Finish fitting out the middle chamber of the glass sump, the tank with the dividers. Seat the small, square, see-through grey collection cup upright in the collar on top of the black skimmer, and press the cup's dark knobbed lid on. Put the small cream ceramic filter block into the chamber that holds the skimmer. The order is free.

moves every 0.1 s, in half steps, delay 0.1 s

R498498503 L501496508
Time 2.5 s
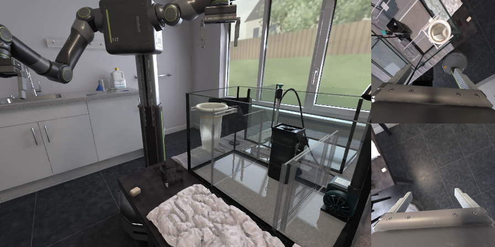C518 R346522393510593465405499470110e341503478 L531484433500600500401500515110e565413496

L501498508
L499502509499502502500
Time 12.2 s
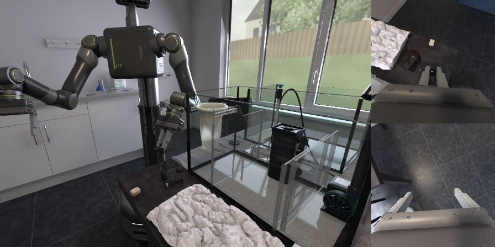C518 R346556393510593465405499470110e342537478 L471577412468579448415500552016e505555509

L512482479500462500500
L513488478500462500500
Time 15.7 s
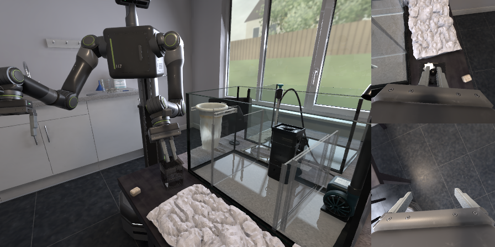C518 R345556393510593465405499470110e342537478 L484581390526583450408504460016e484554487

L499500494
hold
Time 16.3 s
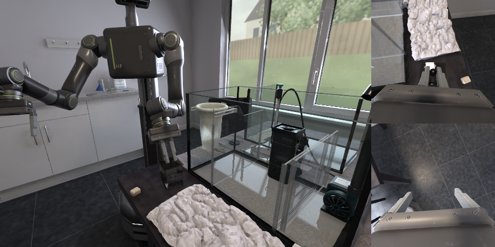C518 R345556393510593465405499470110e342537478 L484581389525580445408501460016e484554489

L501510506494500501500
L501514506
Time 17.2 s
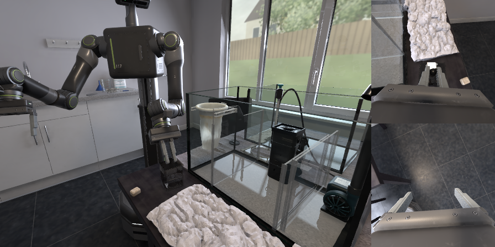C518 R345556393510593465405499470110e342537478 L483582389525578442408499460016e484555491

L501480506
L500480503
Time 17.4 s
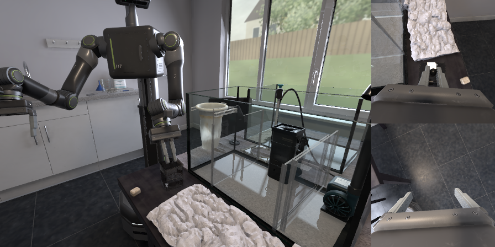C518 R345556393510593466405499470110e342537478 L484581390524579443408500460016e484555491

L500490503
hold
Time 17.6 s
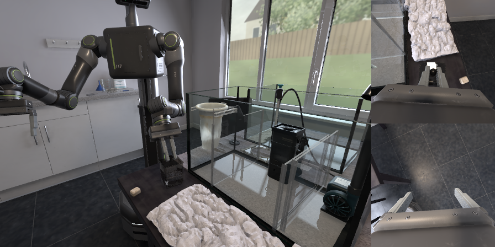C518 R346556393510593465405499470110e342537478 L484579390524579443408500460016e484555491

L500498500
L500494500
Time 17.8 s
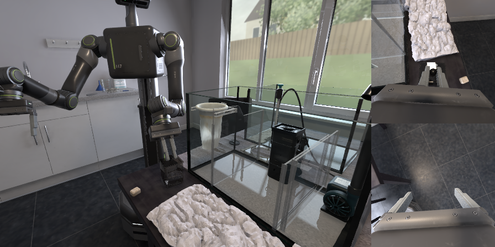C518 R345556393510593465405499470110e341537478 L484579390524579443408500460016e484555490

L502476501
L503452500500498500500
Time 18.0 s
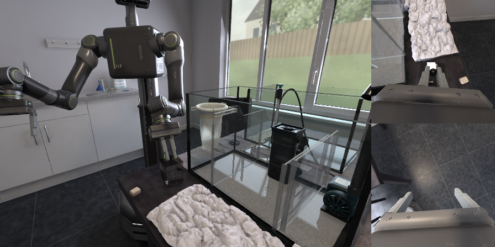C518 R345556393510593465405499470110e342537478 L484578390524579443408500460016e485555490

L507426493502492501500
L514408483502488501500
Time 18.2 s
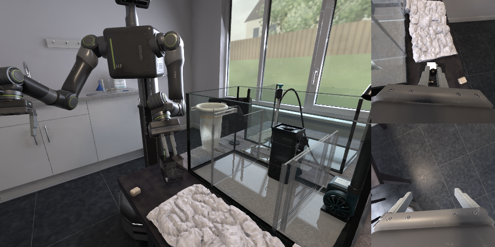C518 R345556393510593465405499470110e342537478 L484572389525579444409500459016e485553486

L523404472503484500500
L526406464503480500500
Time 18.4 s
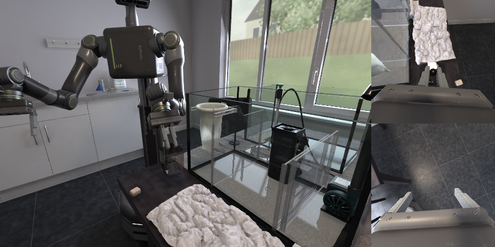C518 R345556393510593465405499470110e342537478 L486562387527579446411500454016e488550477

L526406457500480500500
L526406457498482499500
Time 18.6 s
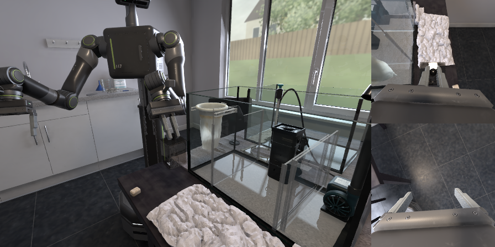C518 R345556393510593465405499470110e342537478 L489551382532580449415500447016e490545467

L527406455497484498500
L528408454495486497500
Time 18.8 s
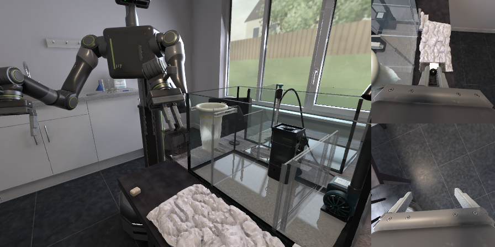C518 R346556393510593465405499470110e342537478 L492541377536579451419500442016e492539458

L531408453495486497500
L534410453495488497500
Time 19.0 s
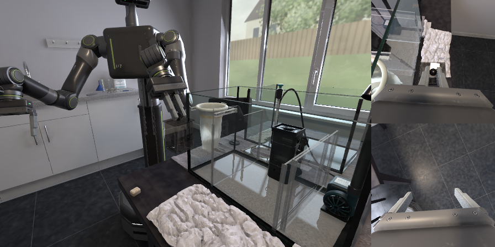C518 R346556393510593465405499470110e342537478 L495531371539578451422500438016e494532450

L538410454495486497500
L542412459495486497500
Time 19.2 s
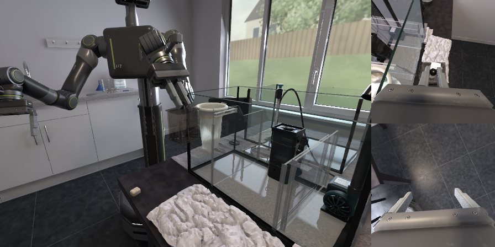C518 R346556393510593465405499470110e342537478 L499522366543577452425500434016e496524443

L548414463495484497500
L558416467497482498500
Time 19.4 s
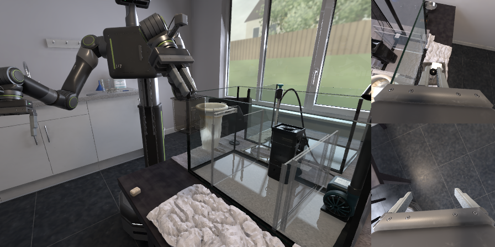C518 R346556393510593465405499470110e341537478 L503512361546576454429500430016e498516438

L567422474498478499500
L576428483497474500500
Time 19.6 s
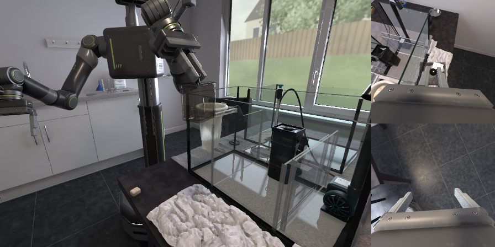C518 R346556393510593465405499470110e341537478 L510503357550575457435500424016e501507433

L585436492498472503500
L588446501499468504500
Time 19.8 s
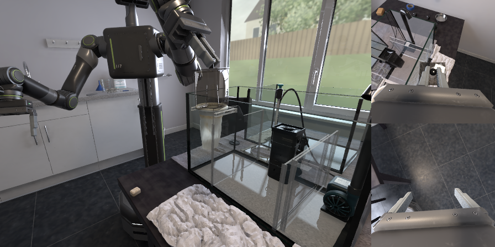C518 R346556393510593465405499470110e341537478 L519496355554575462443499418016e504499431

L586464510500466503500
L583478518500466503500
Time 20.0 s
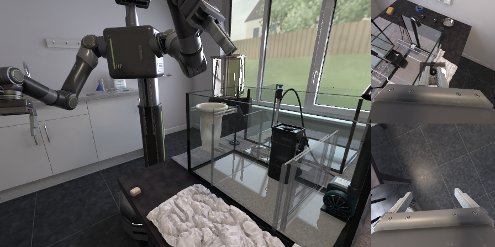C518 R346556393509593465405499470110e341537478 L529491355557576470454499411016e508492429

L579490524500464503500
L573500528500464503500
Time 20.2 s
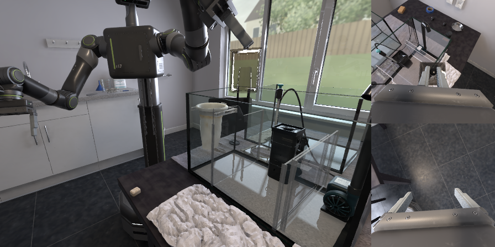C518 R346556393509593465405499470110e341537478 L539490357559577478467498406016e511488429

L567510533500464503500
L562520537500464503500
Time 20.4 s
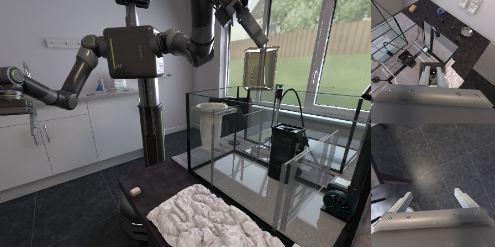C518 R346556393509593465405499470110e341537478 L547490359561578487480499402016e514485430

L556526538502464501500
L553530540502464501500
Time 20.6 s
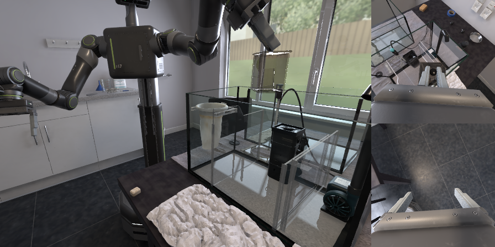C518 R346556393509593465405499470110e341537478 L554493363561579496494499400016e516484431

L549534542502464501500
L547538544503466500500
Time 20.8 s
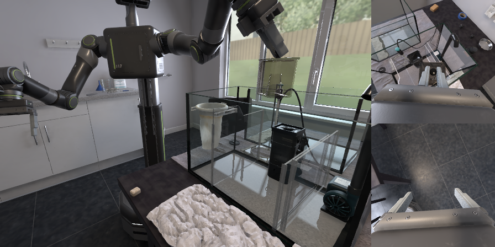C518 R346556393509593465405499470110e341537478 L560497367561579505508500400016e518484431

L545542544501466498500
L541546546501464498500
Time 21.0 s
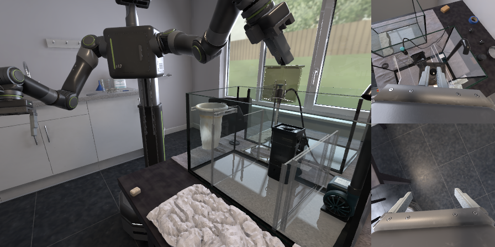C518 R346556393509593465405499470110e341537478 L565502371560579514521501402016e520484432

L537550548500464500500
L534556549498464499500
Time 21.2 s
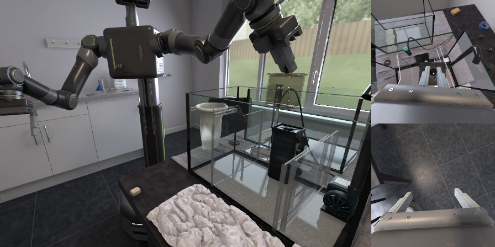C518 R346556393509593465405499470110e341537478 L570508376557579522535501406016e522484433

L534562552498470499500
L534564552498476499500
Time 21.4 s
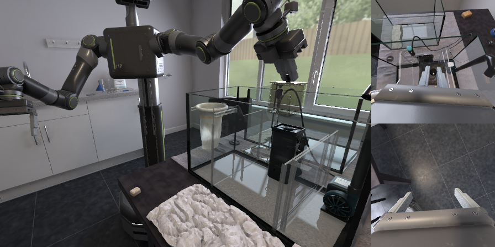C518 R346556393509593465405499470110e341537478 L574514381554579529547500412016e524486435

L527552541498486499500
L518536530
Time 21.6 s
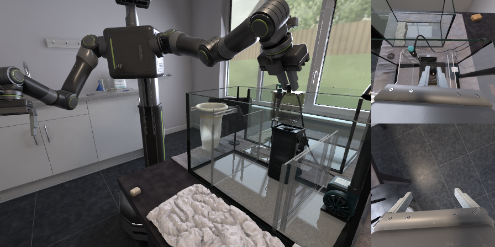C518 R346556393509593465405498470110e341537478 L579522386552579533554500416016e527489437

L507516517
L499502509
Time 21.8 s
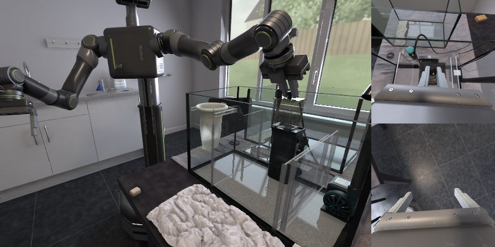C518 R346556393509593465405498470110e341537478 L581525388552579534555500416016e528491439

hold
hold
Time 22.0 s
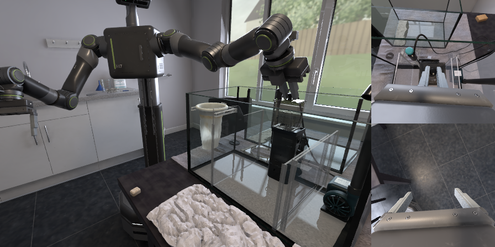C518 R346556393509593465405499470110e341537478 L581526388552579533554500416016e528491439

hold
hold
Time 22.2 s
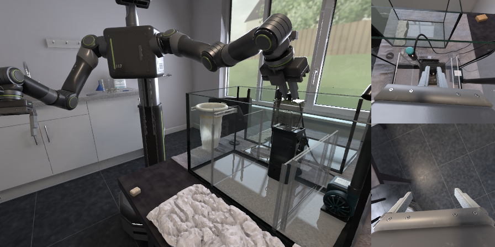C518 R346556393509593465405498470110e341537478 L580526388552579533554500416016e528491439

L495496507
L494494508
L494494508
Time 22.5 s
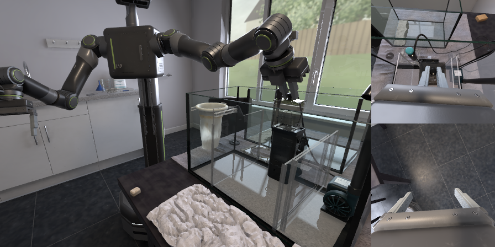C518 R346556393509593465405498470110e341537478 L580526388552579533554500416016e528492440

hold
hold
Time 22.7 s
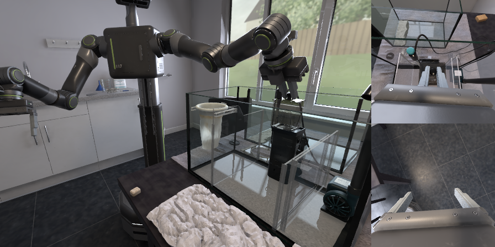C518 R346556393509593465405498470110e341537478 L580525389552579533554500416016e528492440

L507498515500500503500
L518498523501500506500
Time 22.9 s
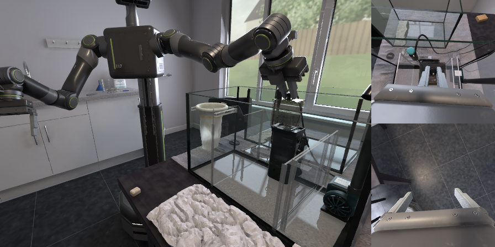C518 R346556393509593465405499470110e341537478 L581525389551579534554500416016e529492440

L528498530500500507500
L530498534500500507500
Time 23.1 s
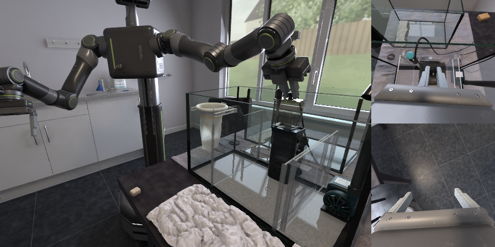C518 R346556393509593465405499470110e341537478 L584525392549580534554502416016e532492442

L525498530498500506500
L518500523499500504500
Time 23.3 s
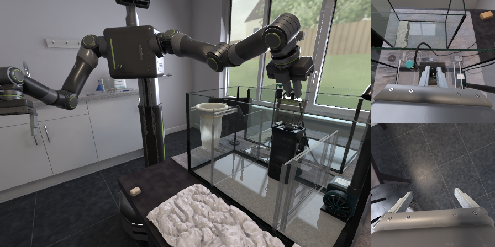C518 R346556393509593465405498470110e341537478 L588526395547582533554503416016e535492445

L511504515499500504500
L503506510499500504500
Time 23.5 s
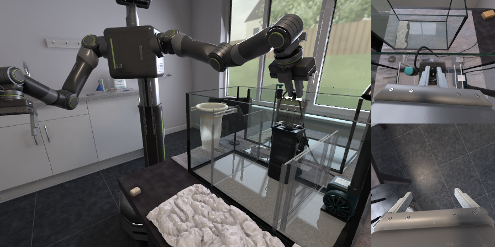C518 R346556393509593465405499470110e341537478 L589526396546583533554504416016e536491445

L499508509500500503500
L498506506
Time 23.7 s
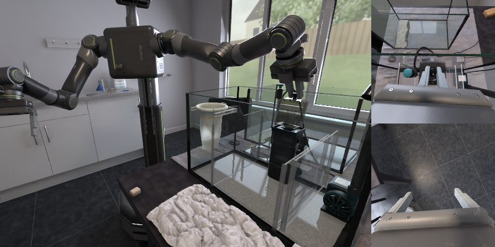C518 R346556393509593466405499470110e341537478 L589528396545583534554505416016e536491446

L499502504
L502498504
